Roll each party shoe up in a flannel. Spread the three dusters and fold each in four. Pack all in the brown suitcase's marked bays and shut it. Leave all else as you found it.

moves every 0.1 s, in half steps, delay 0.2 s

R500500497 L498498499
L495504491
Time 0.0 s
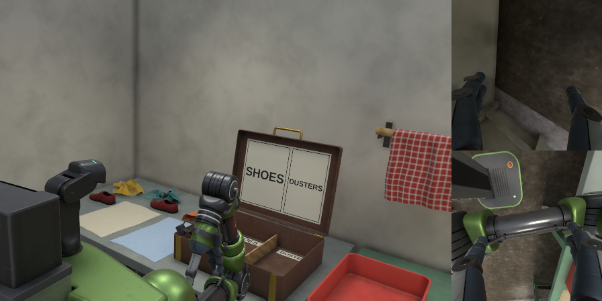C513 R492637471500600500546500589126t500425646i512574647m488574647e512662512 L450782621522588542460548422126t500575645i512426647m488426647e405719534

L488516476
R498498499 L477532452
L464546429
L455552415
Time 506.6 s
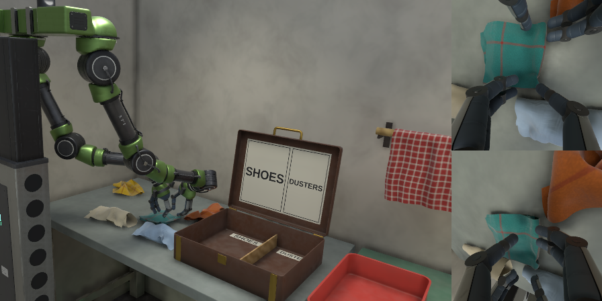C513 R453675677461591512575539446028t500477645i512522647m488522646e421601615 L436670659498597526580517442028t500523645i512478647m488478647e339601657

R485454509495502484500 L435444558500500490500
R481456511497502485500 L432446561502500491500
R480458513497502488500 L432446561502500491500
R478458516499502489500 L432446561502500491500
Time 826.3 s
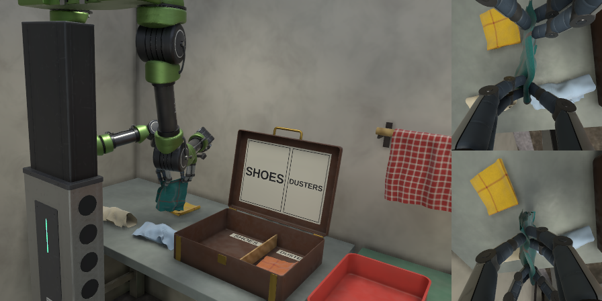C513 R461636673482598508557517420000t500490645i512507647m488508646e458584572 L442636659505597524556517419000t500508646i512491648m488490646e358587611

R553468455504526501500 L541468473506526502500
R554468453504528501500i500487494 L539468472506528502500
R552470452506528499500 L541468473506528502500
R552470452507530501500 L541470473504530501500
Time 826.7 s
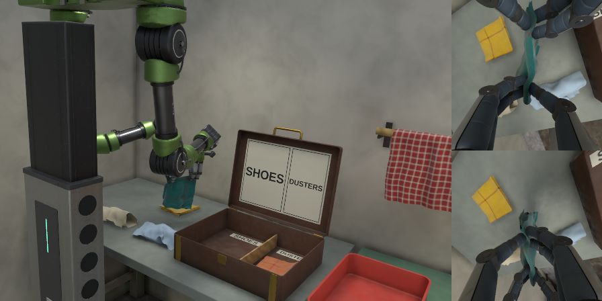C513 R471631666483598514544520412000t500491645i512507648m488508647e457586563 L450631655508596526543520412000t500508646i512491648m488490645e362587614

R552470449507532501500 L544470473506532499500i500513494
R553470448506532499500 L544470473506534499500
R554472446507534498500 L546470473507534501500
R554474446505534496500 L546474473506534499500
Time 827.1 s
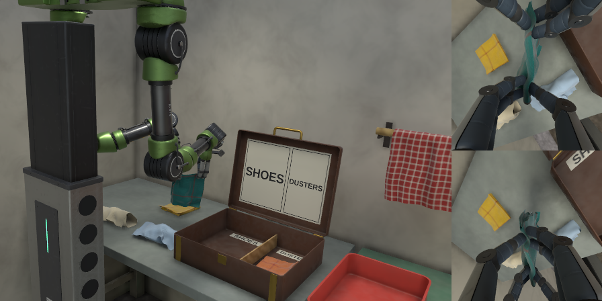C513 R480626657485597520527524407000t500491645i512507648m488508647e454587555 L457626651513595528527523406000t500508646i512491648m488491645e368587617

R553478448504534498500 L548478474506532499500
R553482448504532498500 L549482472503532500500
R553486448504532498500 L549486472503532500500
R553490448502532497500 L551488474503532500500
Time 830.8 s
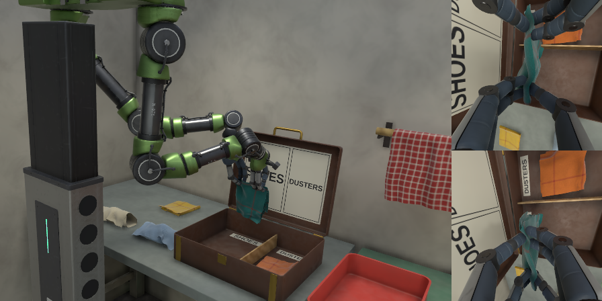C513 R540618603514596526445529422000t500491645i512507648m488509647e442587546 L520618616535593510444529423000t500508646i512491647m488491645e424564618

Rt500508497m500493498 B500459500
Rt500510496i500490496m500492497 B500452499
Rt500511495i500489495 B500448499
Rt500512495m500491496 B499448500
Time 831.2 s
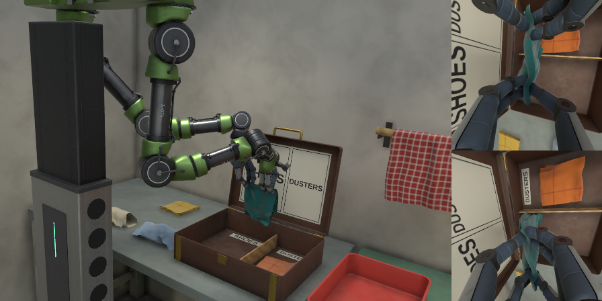C513 R550618596515596525445529422000t500491645i512506648m488509647e451587539 L530618609536593509444529423000t500508646i512491647m488491645e433564612

Rt500511495m500492496 B499452500
Rt500507498i500493497m500495498 B500460500
Rt500506498 B500470500
B500482500
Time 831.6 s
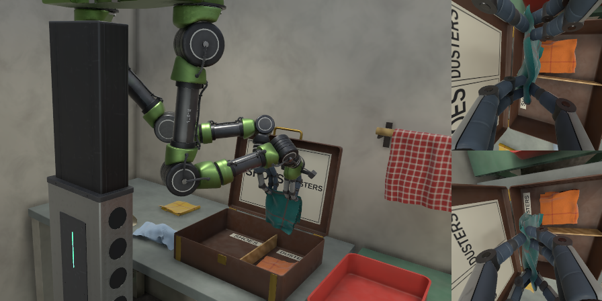C513 R569618581514596526444529422000t500491645i512506648m488508646e469587526 L549618594535593510443530423000t500508646i512491647m488491645e451564599

Rm500495498
hold
hold
hold
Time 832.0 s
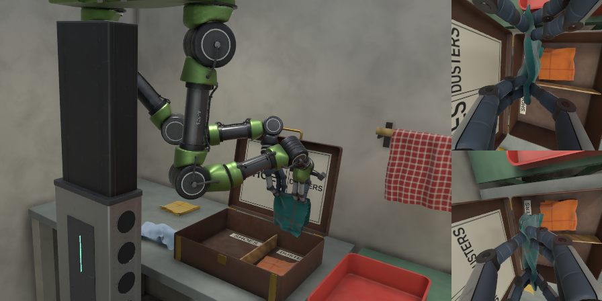C513 R574618578514596526444529422000t500490646i512506648m488509647e476587521 L554618591535593510444529423000t500508646i512491647m488491645e457565594

hold
Rt500508496i500492496m500494497
Rt500509496i500491496m500493497
Rt500511495i500490495m500492496
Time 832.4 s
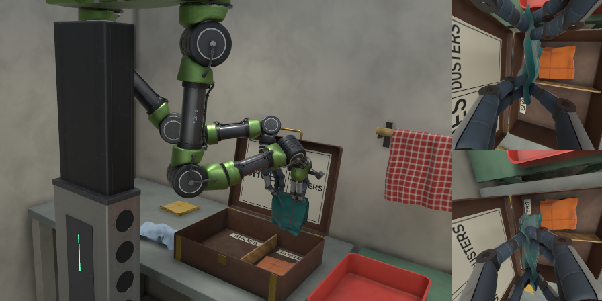C513 R573618579515596525444529422000t500490646i512506648m488509647e476587521 L553618592535593510444529423000t500508646i512491647m488491645e457564594

hold
Rt500507497i500492497m500495498
Rm500494498
Rt500508497m500493498
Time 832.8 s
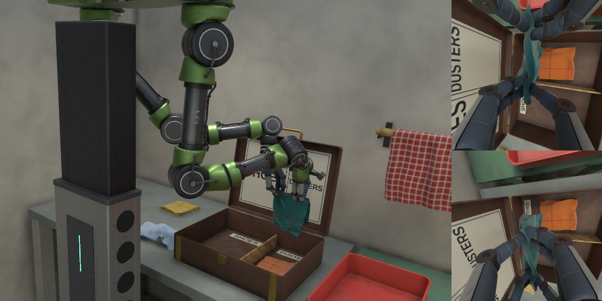C513 R574618578514596526444529422000t500491645i512507647m488509646e476587521 L554618591535593510444529423000t500508646i512491647m488491645e458564594

Rt500507497m500494498
R498498499
Rt500509496i500491496m500493497
Rt500508497i500492496m500494498
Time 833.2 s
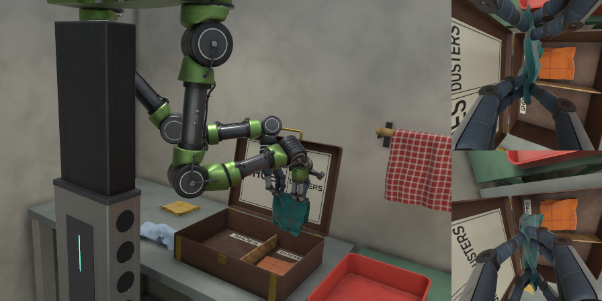C513 R573618578514596526444529422000t500491645i512507648m488509647e476587521 L554618591535593510444529423000t500508646i512491647m488491645e458564594

Rt500506498i500493497m500495498
hold
hold
hold
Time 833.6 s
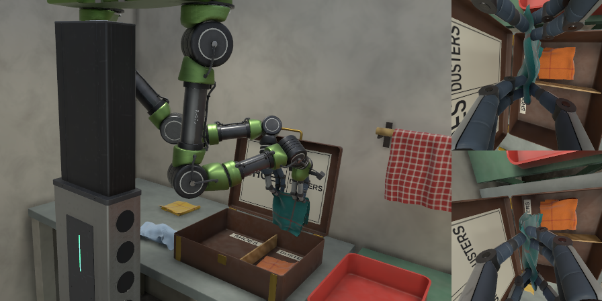C513 R573618578515596526444529422000t500490645i512506648m488509647e476587521 L554618591535593510444529423000t500508646i512491647m488491645e458564594

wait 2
R497504500e502506501 L496504499e502506501
R497518500e502520501 L496518499e502520501
R496538499e502538501 L496538499e502536501
R497554498e500548500 L497554500e502548501
R498562499e500552500 L497560500e502552501
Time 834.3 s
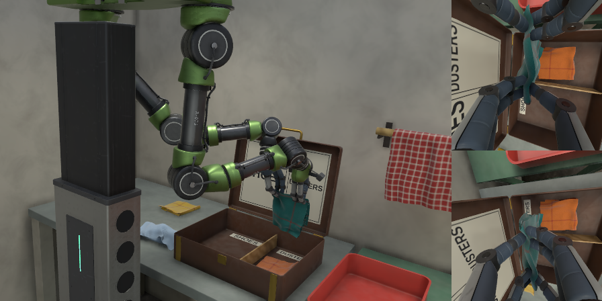C513 R573620578515596526444529422000t500490645i512506648m488509647e476588521 L554620591535593510444529423000t500508646i512491647m488491645e458565594

R498558499e502552501 L497556500e502550501
R497548500e502552501 L497548500e502550501
R497530500e504548501 L496532499e502546501
hold
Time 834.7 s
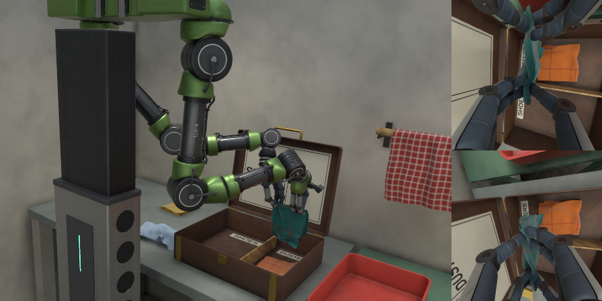C513 R573630578514596526444529422000t500490645i512507648m488509647e475596521 L554630591535593510444529423000t500508646i512491647m488491645e458574594

R498502499
hold
hold
hold
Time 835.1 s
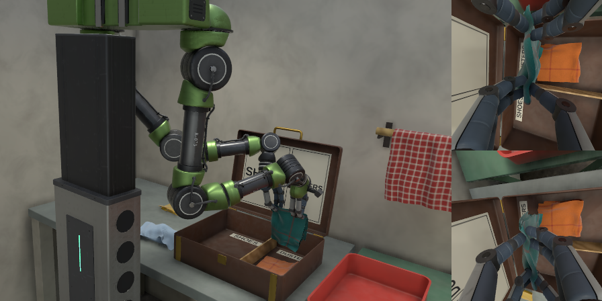C513 R573633578515596526444529422000t500490645i512507648m488509647e476602521 L554633591535593510444530423000t500508646i512491647m488491645e458580594

hold
hold
R502500507500498500500 L503502510500496500500
R509502515501496498500 L509506517500494500500
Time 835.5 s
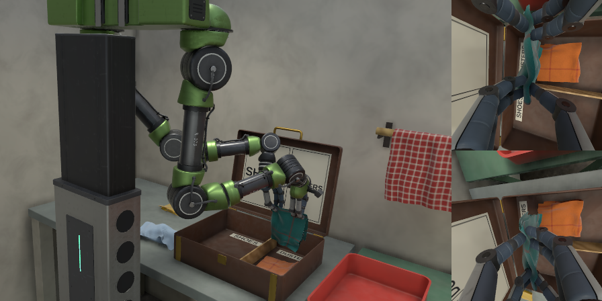C513 R573633578514596526444529422000t500490645i512507648m488509647e476602521 L554633591535593510444529423000t500508646i512491647m488491645e458580594

R516506522500498497500 L518508526498496499500
R522512524500502497500 L521512529498500499500
R522516527498504499500 L523516533498504499500
R524520528 L523520533
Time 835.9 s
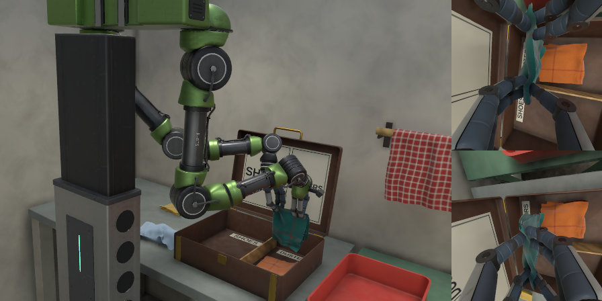C513 R576634581515595526446530421000t500490645i512506648m488509647e478602522 L556634594535593510445529422000t500508646i512491647m488491645e459578595

R522522527500502500500 L520524530
R519526525t500507497 L518526526501502498500
R517528521 L516528522
R514532518 L513530520
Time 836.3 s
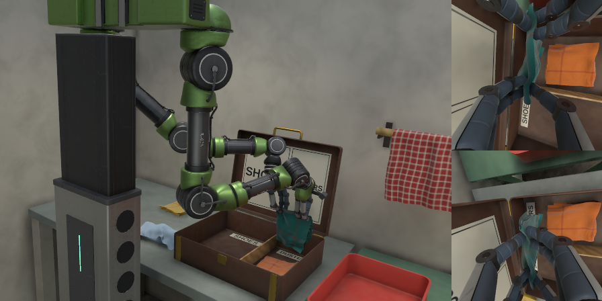C513 R580638586515596525444529422000t500490645i512507648m488509647e482603524 L561638600536593509444529422000t500508646i512491647m488491645e464573598

R512530514 L511530516
R509526512 L507526513
R504516508 L502518507
hold
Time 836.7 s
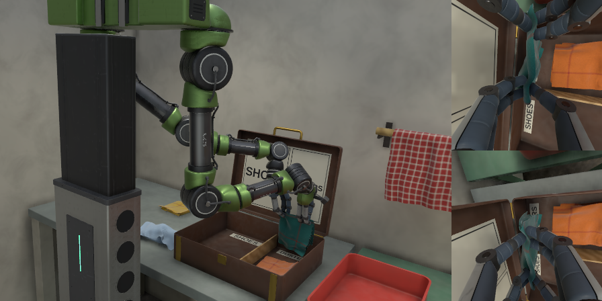C513 R583644589515596525444529422000t500491645i512507648m488509647e486603525 L564644603536593509444529423000t500508646i512491647m488491645e469567600

hold
hold
hold
hold
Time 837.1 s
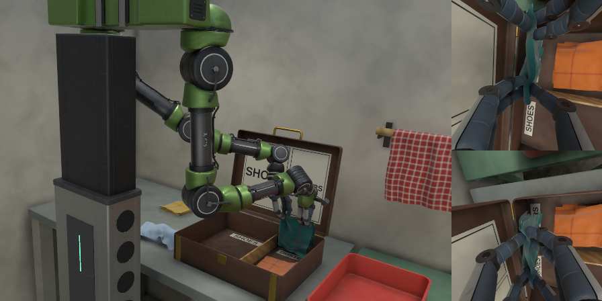C513 R583645590515596525444529422000t500491645i512507648m488509647e487603525 L564646604536593509444530423000t500508646i512491647m488491645e472564600

hold
hold
R493504492 L489502494
R488508486 L484506488
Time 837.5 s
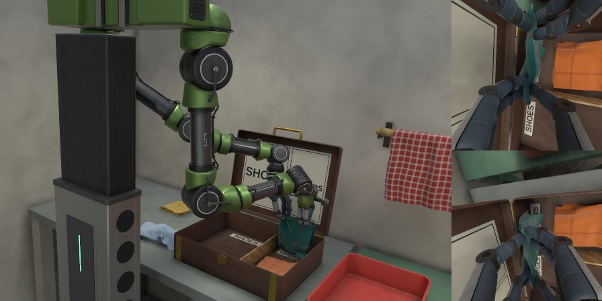C513 R583645590515596525444529422000t500491645i512507648m488509647e486603525 L564646604536593509444530423000t500508646i512491647m488491645e472564600

R483514479498502499500 L477512480
R481516475 L478514476
R479520471 L475518473
R478522470501500498500t500508497i500492497m500494498 L476522472
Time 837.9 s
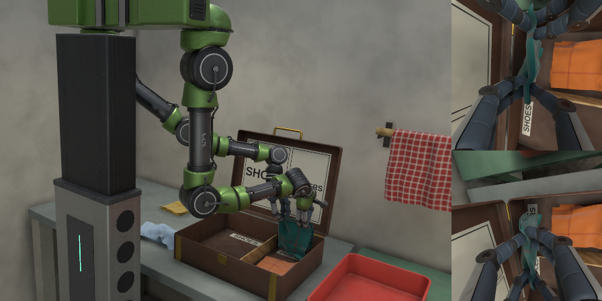C513 R582647588516596525444529423000t500491645i512507648m488509647e485603524 L562647602536593509444529423000t500508646i512491647m488491645e469567599

R476524469t500509496i500491496m500493497 L475524470
R477526467t500510496i500490496m500492497 L473526469
R476528466t500511495i500489495m500491496 L473528466
R474528465t500513494i500488494m500490496 L471528465
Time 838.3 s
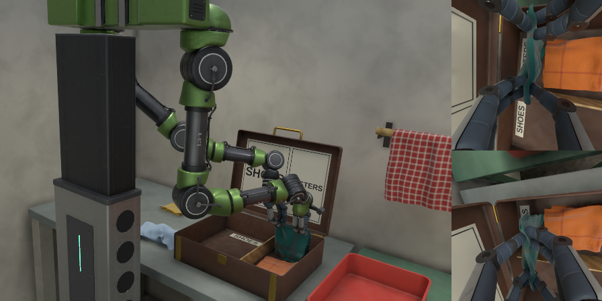C513 R578651583516595525444530423000t500491645i512507648m488509647e480603522 L559651597536593509444530423000t500508646i512491647m488491645e465572597

R473528464 L471530465
R474530462 L471530462
R475530463 L471530462
R475530463499500502500 L473530464
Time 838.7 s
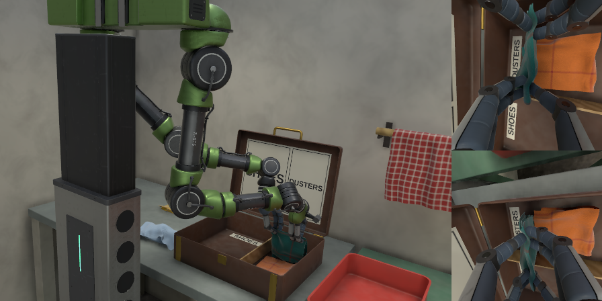C513 R574657577516595525444530423000t500491645i512506647m488508647e474602521 L555656591536593509444530423000t500508646i512491647m488491645e461576594

R476530466 L473530466499500502500
R476530466 L473532466
R476528469 L473530469
R478526470497500500500 L475528470
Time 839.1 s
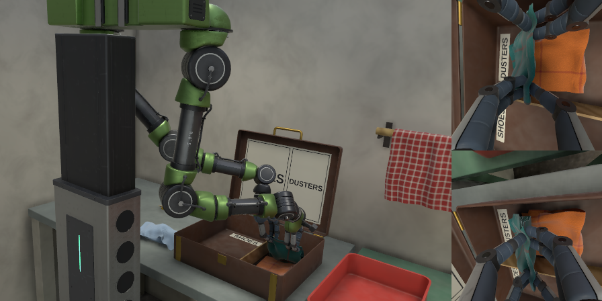C513 R570662570515596525444529423000t500491645i512506647m488508647e469601520 L550662584536593509444529423000t500508646i512491647m488491645e458580591

R478524473 L475524473
R480522474 L478522476497500500500
R483520477 L479520478
R487516480 L482518481
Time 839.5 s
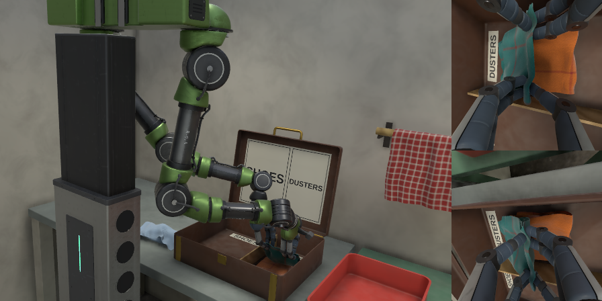C513 R566667565515596524444528422000t500491645i512506647m488508647e466601520 L547667579536593509444529422000t500508646i512491647m488491645e455582589

R491510488 L487512487
R495504494
R497500498
hold
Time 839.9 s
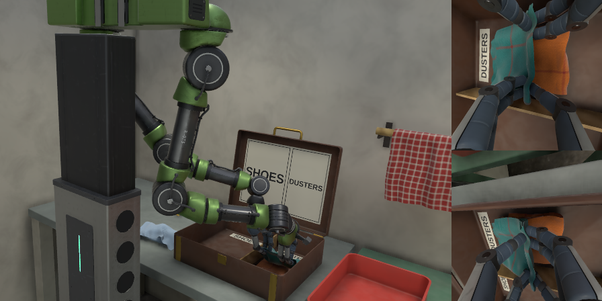C513 R564670563515596524444528422000t500491645i512506647m488508647e463600521 L545670576535593508444528422000t500508646i512491647m488491645e454583588

hold
R497500498 L496500499
R496502495499502502500 L495504496
R496506492 L492508494
R495508491 L492508491
R495508491 L492508491
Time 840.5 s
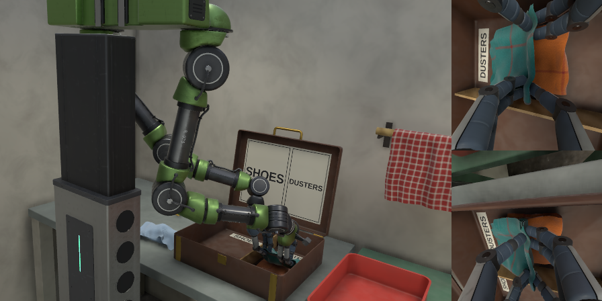C513 R564670562515596524444528422000t500491645i512506647m488508647e463600521 L545670576535593508444528422000t500508646i512491647m488491645e454583588

R492508491 L492508491502500501500
R492506491 L491508493
R492506491501500498500 L491508493
R495508491 L491508493
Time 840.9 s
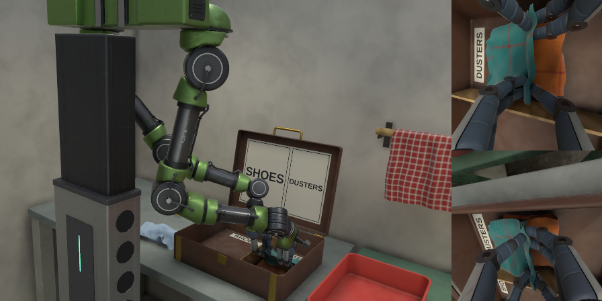C513 R563672561514596523443527422000t500491645i512506647m488508647e462600521 L544672575535593508444528422000t500508646i512491647m488491645e453583587

R495508491 L490510490
R495508491 L490508490
R493508489 L490508490501500498500
R493508489 L492508491
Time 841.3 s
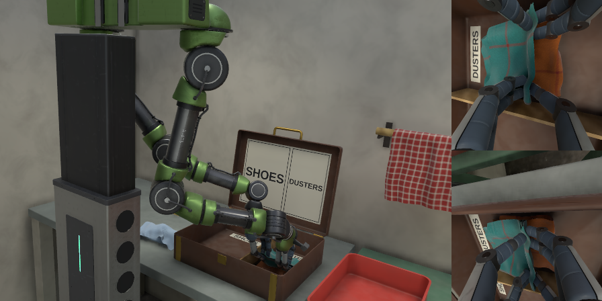C513 R562674559515596524443528423000t500491645i512506647m488508647e462600522 L543673573535593508444528422000t500508646i512491647m488491645e453583586

R493506489 L491508493
R492506491501500498500 L491508493
R492506491 L489508491
R493508489 L490508490
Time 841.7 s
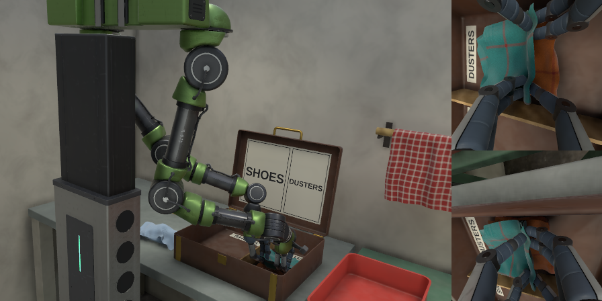C513 R561675557515596524443528423000t500491645i512506647m488508647e461600522 L542675571535593509444529422000t500508646i512491647m488491645e453584586

R493508489 L490508490
R493508489 L490508490
R493506492 L491508493
hold
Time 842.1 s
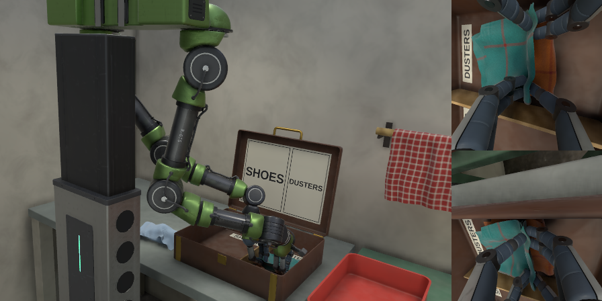C513 R560677556515596524444529423000t500491645i512506647m488508647e460599523 L541677570535593509444529422000t500508646i512491647m488491645e452584585

R497500498 L494502498
hold
hold
Rt500512495i500489495m500491496 L496498499501500498500t500488494i500511495m500506498
R498496496t500503497i500498497m500498498 Lt500497497i500503497m500500499
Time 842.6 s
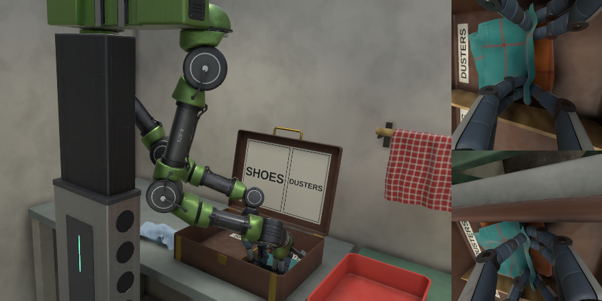C513 R559678555515596524444529423000t500491645i512506647m488508647e460599524 L540678569535593509444529422000t500508646i512491647m488491645e452584584

R498494496t500492500i500510499m500508500 L494496498t500509499i500492499m500491501
R496492495t500486500i500515499m500513500 L494494498t500515500i500487499m500488501
R495492496t500485501i500516500m500514500 L495492496t500515500i500486500m500488501
R492494497t500491500i500510500m500509500 L496490495t500510501i500491501m500493501
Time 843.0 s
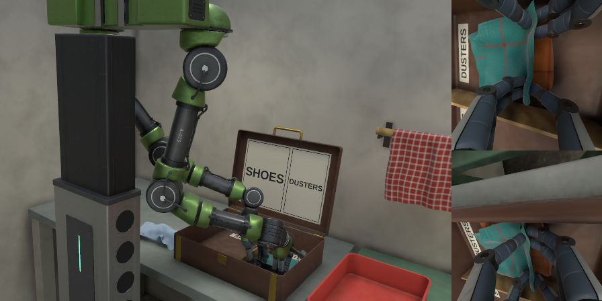C513 R559677554516596524444529423005t500488644i512510646m488511646e460599524 L539678569536593509444529422007t500512645i512489646m488487646e451585584

R492492494t500497500i500504500m500504500 L495490494t500503500
R491490493 L493490492
R492488491 L490490490
R490486490 L489486489i500501500
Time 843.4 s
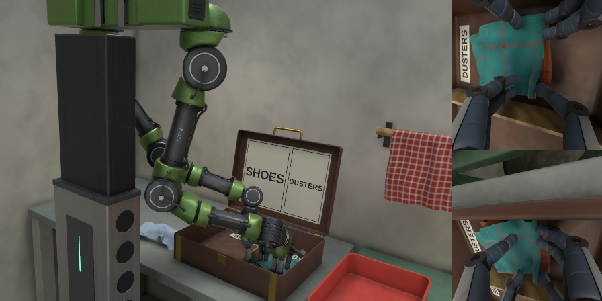C513 R559676554515596524443529423028t500477645i512522646m488522646e459599524 L539676568536593509444529422029t500524645i512477647m488478647e450586584

R490484490 L489482489
R490482490 L490480490
R493486492
R495492496
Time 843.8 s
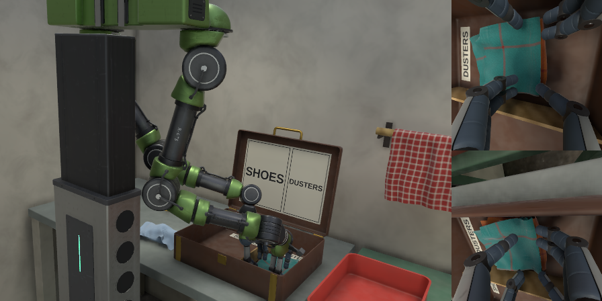C513 R557674552515596524444529423028t500477645i512522646m488522646e457598525 L538674566536593509444530422029t500523645i512478647m488478647e447588584

L498496499
hold
hold
hold
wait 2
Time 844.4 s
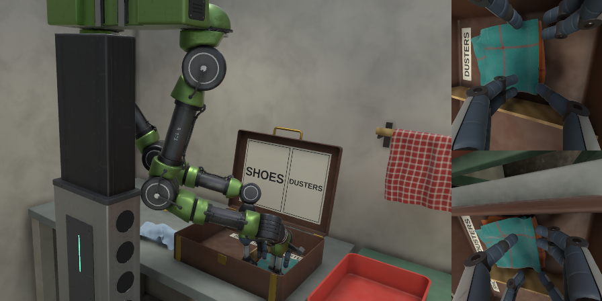C513 R557673551515596524443529423028t500477645i512522646m488522646e456598525 L537673565536593509444529422029t500523645i512478647m488478647e446588584

R497496500 L494500501
hold
R497498500
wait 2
R497494500 L498494499
R498482499e500484500 L498482499e503482500
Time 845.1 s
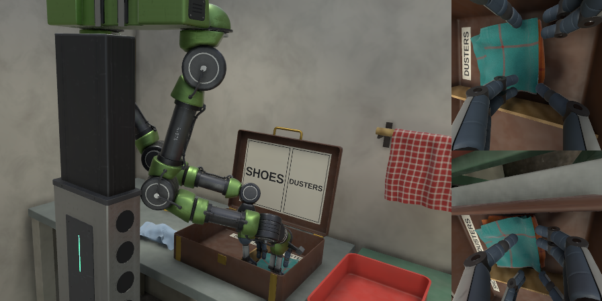C513 R557673551515596524443529423028t500477645i512522646m488522646e456598525 L537673566536593509444529422029t500523645i512478647m488478647e445589584

R497464500e500466500 L498464499e503464500
R498446499e500450500 L497446500e500450500
R497434500e497446500 L497434500e497448500
R496436499e497446500 L497436500e497448500
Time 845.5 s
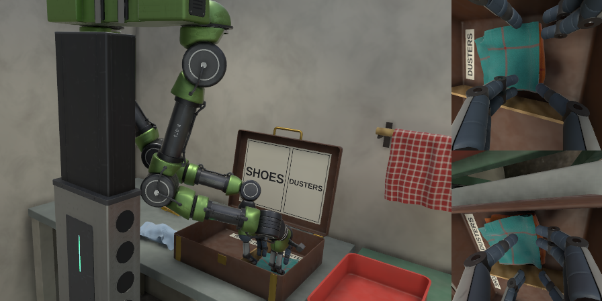C513 R557669551515596524443529423028t500477645i512522646m488522646e456596525 L537669565536593509444529422029t500523645i512478647m488478647e445587584

R496442499e499448502 L497442500e500448500
R498448499e502448501 L496448499e503446500
R498450499e503448500 L497450500e503444500
R498460499e504448501 L498460499e508442499
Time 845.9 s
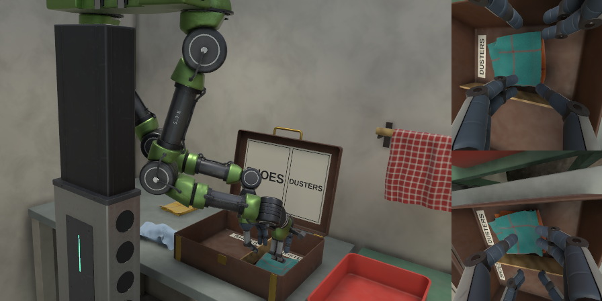C513 R557658551515596524444529423028t500477645i512522646m488522646e455586525 L537659566536593509444529422029t500523645i512478647m488478647e445578584

R497476500 L497476500
hold
R497496500
L498496499
